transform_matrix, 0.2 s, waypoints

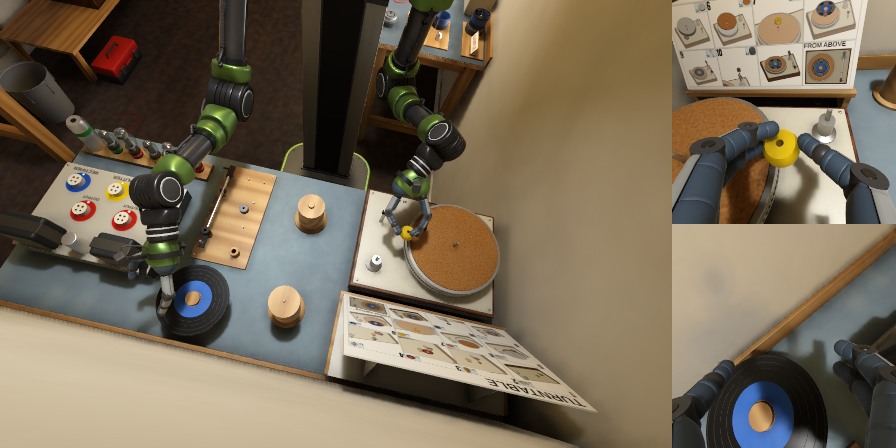R 787 -266 149, 60 -30 -74, -57 -81 -14, 98, tips 0 -58 145, 12 57 147, -12 57 147. L 514 291 168, 82 16 -55, 6 -98 -19, 24, tips 0 22 145, 12 -13 144, -12 -26 147. Base. Camera 862 110 889, -41 0 -91, -19 98 9
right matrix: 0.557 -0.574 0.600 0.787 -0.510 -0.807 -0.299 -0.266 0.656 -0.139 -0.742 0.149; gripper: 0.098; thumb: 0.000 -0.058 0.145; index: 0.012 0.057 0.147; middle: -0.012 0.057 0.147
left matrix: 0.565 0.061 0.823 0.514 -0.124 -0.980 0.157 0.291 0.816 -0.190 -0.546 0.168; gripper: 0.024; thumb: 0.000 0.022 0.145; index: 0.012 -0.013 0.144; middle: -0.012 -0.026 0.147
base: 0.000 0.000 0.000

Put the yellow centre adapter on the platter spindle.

right gripper: 0.097
left matrix: 0.574 0.163 0.803 0.509 -0.071 -0.966 0.247 0.364 0.816 -0.199 -0.543 0.176; gripper: 0.009; thumb: 0.000 0.012 0.142; middle: -0.012 -0.010 0.143
